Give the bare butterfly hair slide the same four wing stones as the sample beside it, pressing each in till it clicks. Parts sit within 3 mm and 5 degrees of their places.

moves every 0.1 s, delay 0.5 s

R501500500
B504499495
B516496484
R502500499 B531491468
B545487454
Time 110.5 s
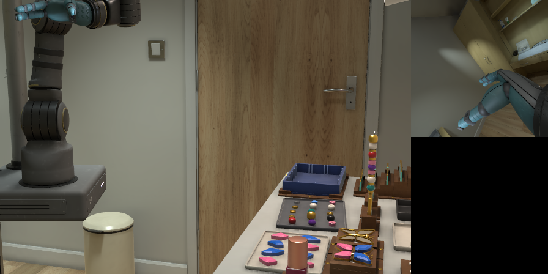C511 R428496527491512401400500509081t513490603i518589604m503590605e405495628

B554484445
B557483441
B555483443
B548486449
B537489461
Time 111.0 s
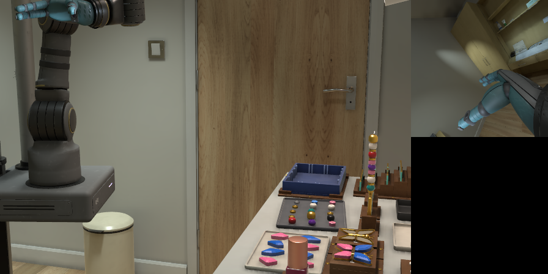C511 R430495523485512402401500515081t513490603i518589604m503590605e411495625

B522494476
hold
hold
hold
hold
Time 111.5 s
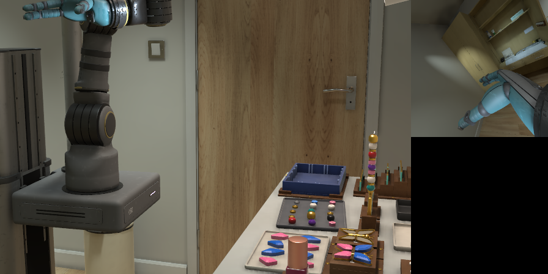C511 R437496506467512407406500534081t513490603i518589604m503590605e438495611

hold
hold
hold
hold
Ri498500500m500490501
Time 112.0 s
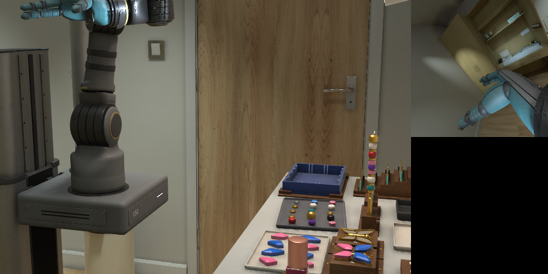C511 R437495504464512407407500536081t513490603i518589604m503590605e443495607

Ri497500500m500463490
Ri496500500m501451469
Ri497500500m502463462
Rm501483471
Ri499500500m501495487
Rm500498494
Rm500499495
R504503501t500505501i500496501
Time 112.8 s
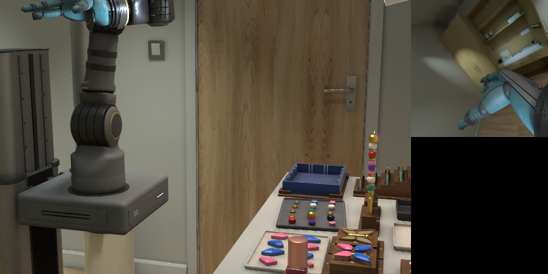C511 R437495504464512407407500536069t513490603i515589604m504554595e443495607

R511511503t500510501i500490501
R522522506501498500500t500512501i500489501
R534535510503494501500t500513500i500488500
R543545514506490502500t500512500i500487500
R549552517509484504500t500512500i500487500
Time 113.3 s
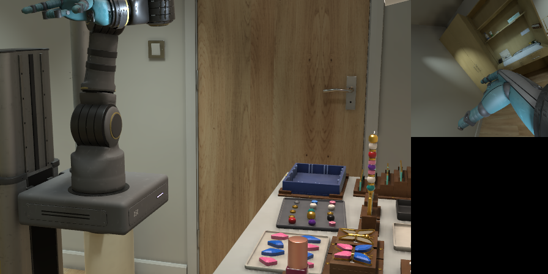C511 R437495504464512407407500536061t513489603i513589604m505537564e443495607

R552555519513479505500
R554557519516474506500t500512499i500489499m500500499
R554558519518469507500t500499500i500499500m500501500e500504526
R553559518520466508500t500502500i500498500e497505528
R553559518521463509500t501509498i501490498e495505526
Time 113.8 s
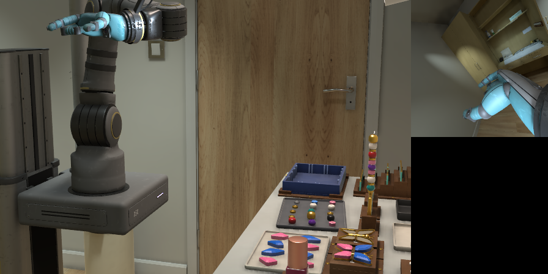C511 R446505506469514406405499531036t513506605i513572605m505536562e443495607

R552559517523461510500t502529491i503471490m500500498
R553559516523460511500t499501500i499501500m500500501
R553559515523459511500t499492502i499511503m500500501
R553560514523460510500
R553560513522461509500
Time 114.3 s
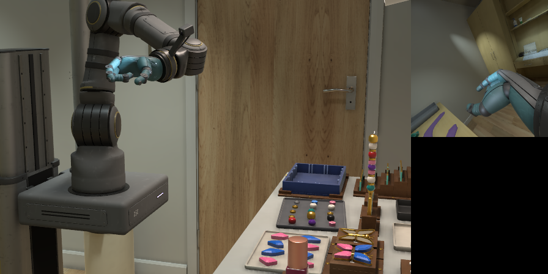C511 R468528514500532405401487496022t513515604i513562605m505537562e443496615

R553561512521464509500
R553562512519467508500
R553564511516471507500
R553565511514475506500
R550565510510481504500e520517412
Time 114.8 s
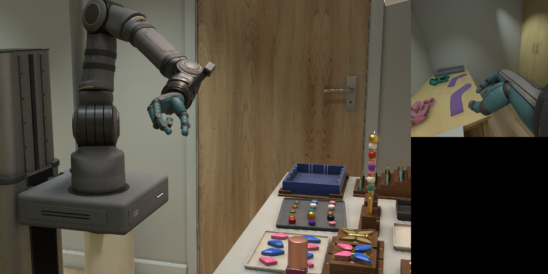C511 R490552521539560430421483442015t513520604i513559605m505537562e440496618

R545562508507487502500e525527414
R537556505
R527545502
R517533500500499499500
R509519499
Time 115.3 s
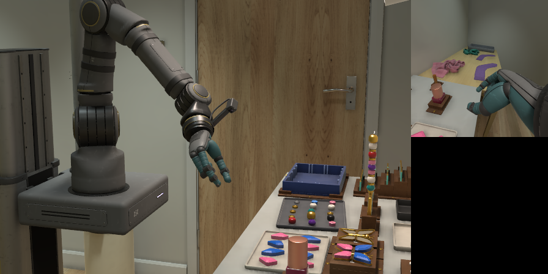C511 R511577527553579469455495411018t512518604i513560605m505537562e443495597

hold
hold
hold
hold
hold
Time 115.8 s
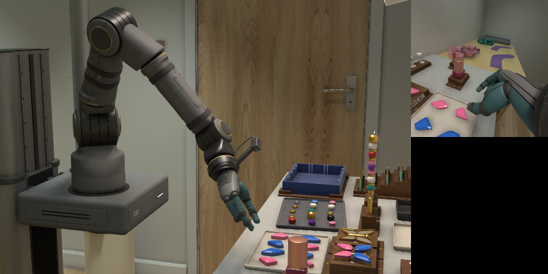C511 R525598530554581480466500406018t512518604i513560605m505537562e452505570

R504509501
R509519502
R514532502
R516539501
R514538500
R510531500500499500500
R505519500
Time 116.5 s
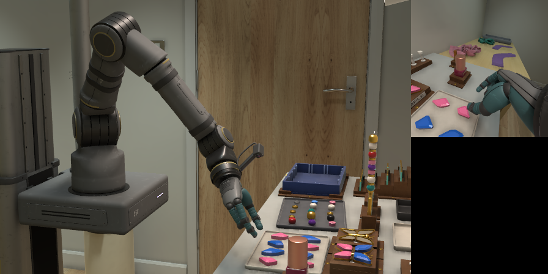C511 R526601530555581480466500406018t512518604i513560605m505537562e454507568

R502509500
hold
hold
hold
Rt500505500i500495500
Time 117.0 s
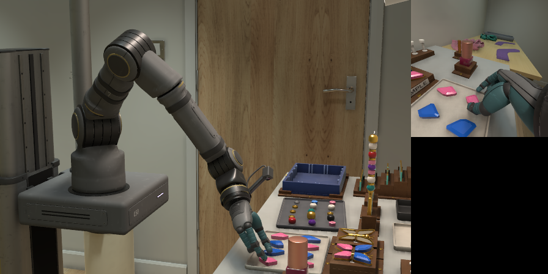C511 R531614530555581480466500406018t512518604i513560605m505537562e463518561

hold
Rt500505500i500494500
Rt499504500i500494500
Rt499504500i500493500
Rt500499500i500496499
Rt500504499i500493498m500500499
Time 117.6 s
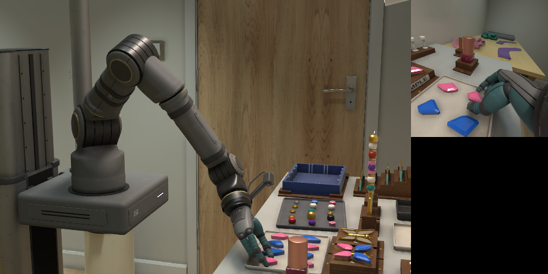C511 R532616530555581480467500406016t513520604i513559606m505537562e464519560

Rt501506498i501492497m500500497
Rt500508498
Rt500507498m500500497
R501496500m500500497
R502488500e494494502
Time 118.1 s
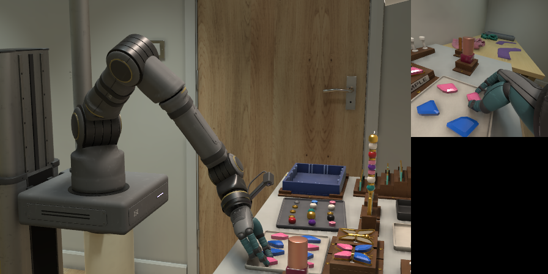C511 R532616530555581480466500406011t513522605i513555606m505537562e464519560

R508477503500498500500t500505499i501494499m500500497
R517467506500494500500t500504499i501495499
R530465511500485500500t500505499m500500499
R543469516500475500500m500500501
R551477518500467500500i500495499
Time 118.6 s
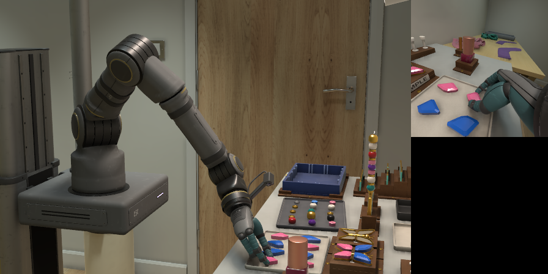C511 R532616530555581480467500406010t513523604i513554605m505537558e464519560

R555486520500461500500
R557493520500459500500e505512490
R559498521500459500500t501506499i501494499e510519487
R558501521500463499500m500500499e518523489
R556504521500470499500t501507499i501493498e525524495
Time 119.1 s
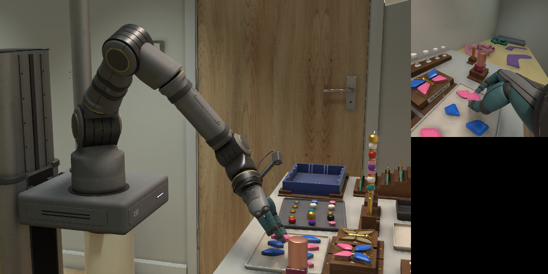C511 R542605534557581490483500401010t513523604i513554605m505537556e461514564

R548507518500479499500
R536511514500487499500m500500499
R523511509
R512508505t500506499i501494499
Rt500505499i500496499
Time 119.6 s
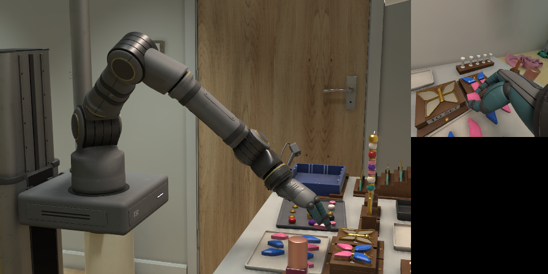C511 R564602543554582520535500406010t513523604i513554606m505537556e464518561

R502501500500500500500m500500501
hold
Ri501495499
hold
hold
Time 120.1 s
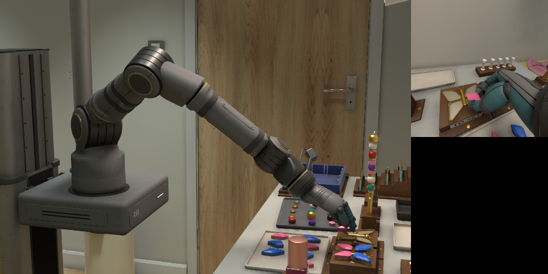C511 R576606549551581528548500413010t513523605i513554606m505537555e472526561

R500503499500499500500
R501507498500498501500
R501510497
R501510498500498501500
hold
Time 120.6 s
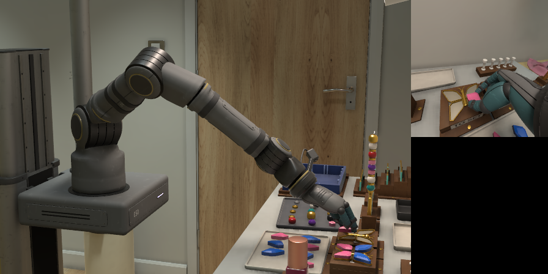C511 R576606549551581528548500413010t513523605i513554606m505537556e473526561

hold
hold
hold
Rt500504499i500496499m500500501
Rt500501500i500499500m500500501
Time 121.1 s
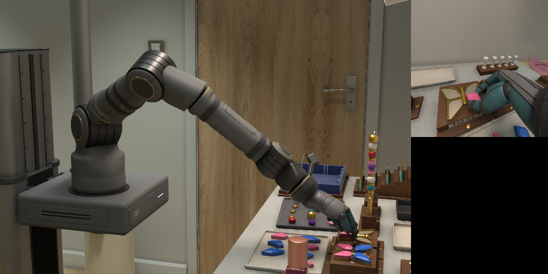C511 R576609548550582529550500414010t513523605i513554606m505537556e473528560

Rt500499500i500501500m500500499
Rt500499500i500501500m500500499
Rt500498500i500502500
Rt500497500i500503500
Rt500494500i500506500m500500501
Rt500495500i500506500m500500502
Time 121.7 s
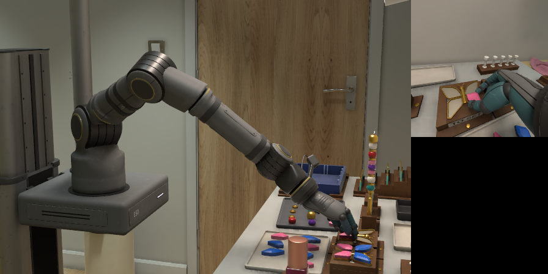C511 R576610548550582529551500414011t513522605i513555606m505537557e474528560

Rt500497500m500500505
hold
Rm500500504
Ri500499500
R500498500
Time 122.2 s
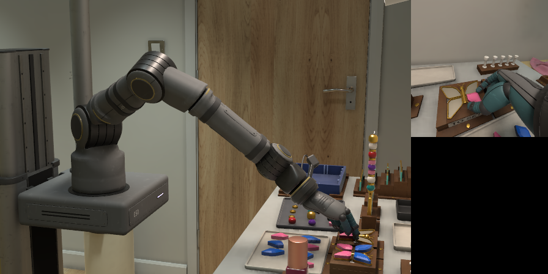C511 R576610548550582529551500414018t513518605i513560606m505537556e474528560

R497491501
R494482502498498499500
R485476506491491497500
R477475510483482495500e465489482
R473480513476474493500e457498472
R473484513473469492500
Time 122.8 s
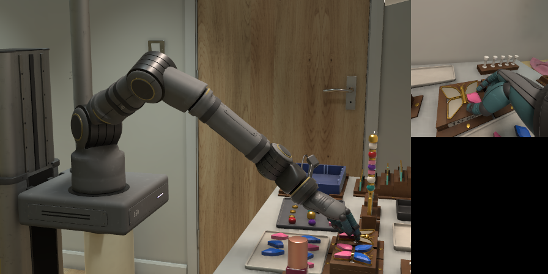C511 R576609548550582529551500414021t513516605i513563606m505537562e474528560

R477489512472466492500
R479492511471465492500
R480495511471464493500
R480497510471464494500
R481498509472463495500
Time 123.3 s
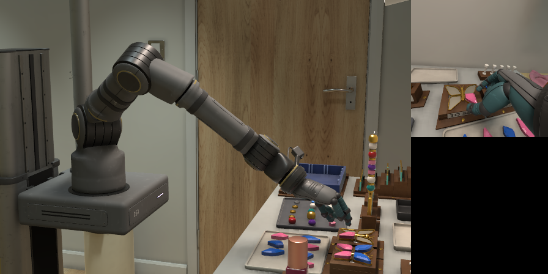C511 R570602550549584525562487423021t513516605i513562606m505537562e465524557

R482499509472463496500
R482500509472463496500
R482500508472464496500
R481501508472464497500
R481501508472464497500
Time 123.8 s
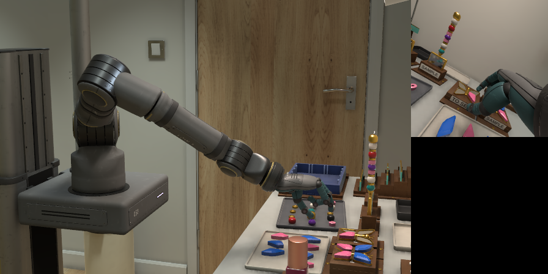C511 R562599555548587514585457470021t513516605i513562606m505537562e449530546

R481502509472463498500
R480503510472463498500e491521496
R479504510472464499500
R478507511471465500500
R476512512471465501500
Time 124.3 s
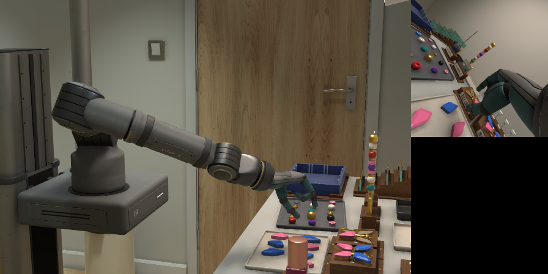C511 R554599558548588504583453532021t513516605i513562606m505537562e438543540

R476519512473467502500
R481523510479475502500
R488524507487485501500
R494519504494493501500
hold
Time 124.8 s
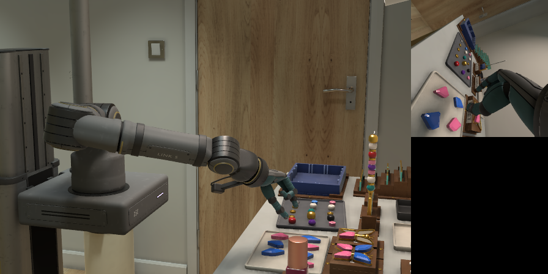C511 R546600562551586494553474581021t513516605i513562606m505537562e434550538

hold
hold
R500500500500500500500
hold
R503504501
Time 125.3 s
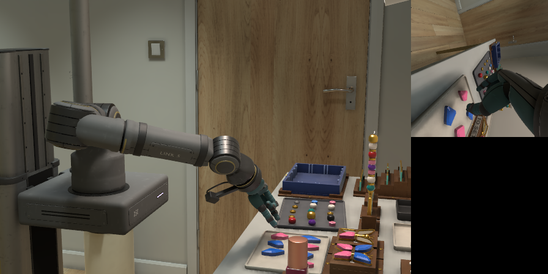C511 R539608565553584488524499597021t513516605i513562606m505537562e435550538

R507512502
R510518502
R509520502499499500500
R507517501
hold
R502505500500500500500
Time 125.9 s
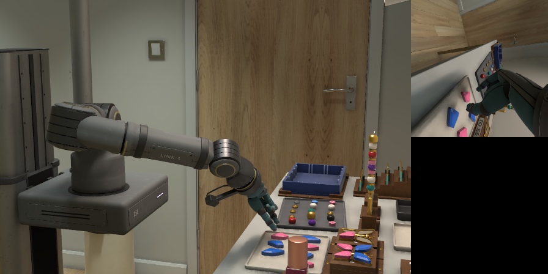C511 R539610565552584488524500597021t513516605i513562606m505537562e435550538

hold
hold
Rt500504500i500495500
Rt500506500i500493500
Ri500492500
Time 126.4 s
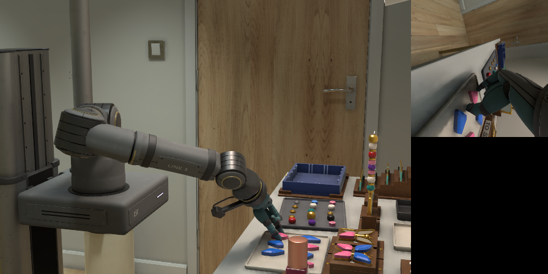C511 R542616566553584487523500597021t513516605i513562606m505537562e439554538

Rt501506499i501491499
Rt500506500i501491499
Ri501491499
Rt501502499i501494498
Rt501505498i501491497m500500498
Rt501506498m500500497
Rt501508498i501491498
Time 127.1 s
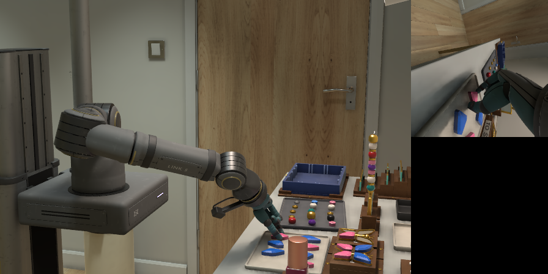C511 R542616566553584488523500597013t512521605i512556606m505537562e439554538

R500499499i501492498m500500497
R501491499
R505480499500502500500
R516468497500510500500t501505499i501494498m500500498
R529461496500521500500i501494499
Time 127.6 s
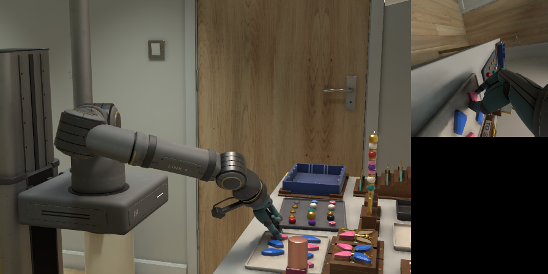C511 R542616566553584488523500597011t512522604i513553605m505537560e439554538

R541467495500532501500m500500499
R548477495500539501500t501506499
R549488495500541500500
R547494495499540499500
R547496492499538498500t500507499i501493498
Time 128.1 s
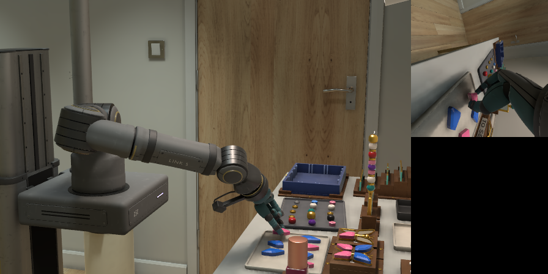C511 R544612565552584486525500597010t513522604i513553606m505537557e440551538

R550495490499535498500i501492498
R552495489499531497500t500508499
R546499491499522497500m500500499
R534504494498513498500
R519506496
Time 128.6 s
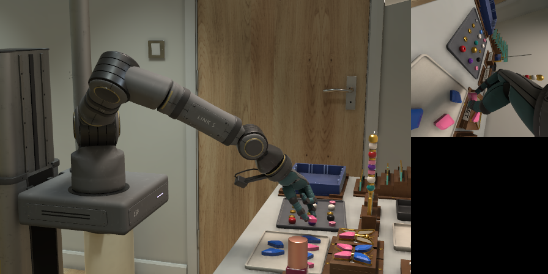C511 R560605563537586464567502574011t513522604i513553606m506537556e458525553

Rt501507498i501493498
Rt501505498i501494498
Rm500500501
hold
Rt500506499
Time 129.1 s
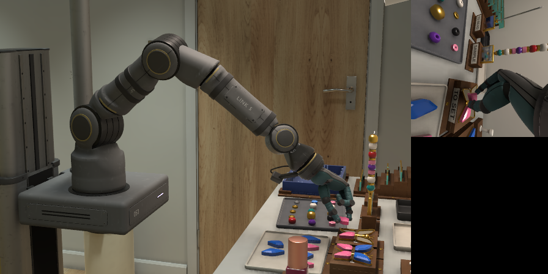C511 R578605559523585452590500544010t513522605i513553606m506537556e480519579

hold
hold
R499500499
hold
hold
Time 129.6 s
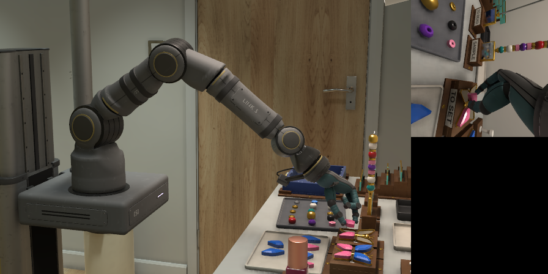C511 R580606559522584451591501542011t513521604i513553606m506537556e483520581

R500500499
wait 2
R501504500500499499500
R502508501500499498500
R502511501
R502510501
hold
R501503500
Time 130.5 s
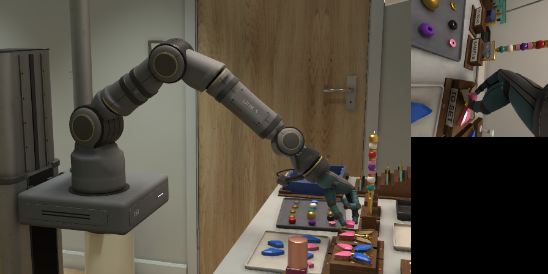C511 R580606559522584451591501542011t513521605i513553606m506537556e483521581

hold
hold
hold
Rt500503500i500497500
Rt501500500i500499500
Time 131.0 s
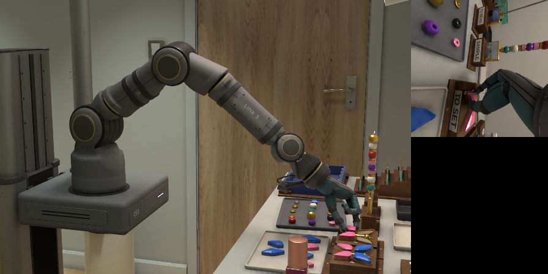C511 R580609559524584451590499543011t513521605i513553606m506537556e485522582

Rt500499500i500501500
Rt500498500i500502500
Rt500498500i500503500
Rt500497500i500503500
Rt500496500i500508500m500500502
Rt500499499i500508499
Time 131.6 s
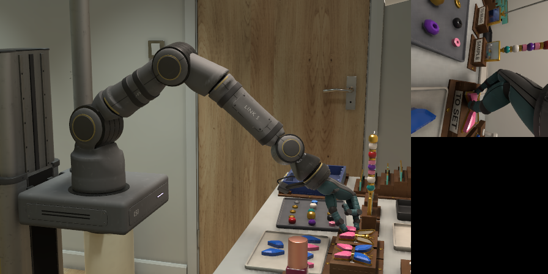C511 R580610559524584451590499543012t513521605i513553606m506537556e485523582

Ri500508499m500501503
Rt500501500i500503500m500499504
R498494500i500499500
R496485500500499500500
R487478501500495500500
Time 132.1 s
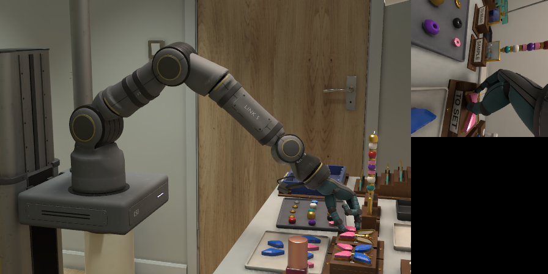C511 R580610559524584451590499543018t513517605i513558606m506537557e485523582

R473474501500487500500
R460477503500478501500
R453483503500470500500
R452488503499465499500
R452497501499464498500
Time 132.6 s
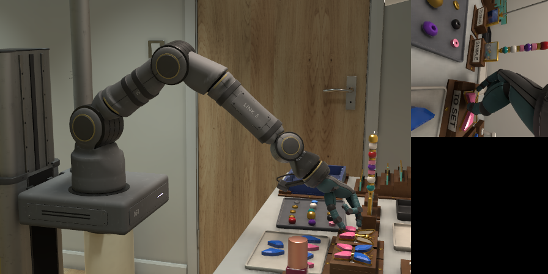C511 R580608559525584451590499543019t513518605i513561605m506536562e484522581

R453507499499465497500
R463516498500473497500
R478522498500482498500
R490519500
R497513500
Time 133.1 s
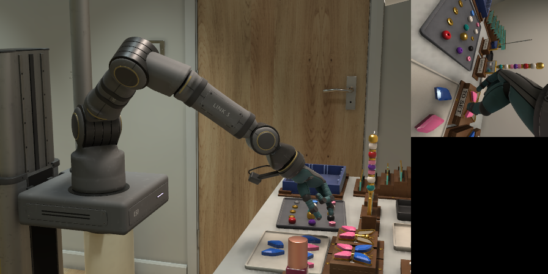C511 R564603561537584461571501570018t513518605i513561605m506536562e465521559

hold
hold
hold
hold
hold
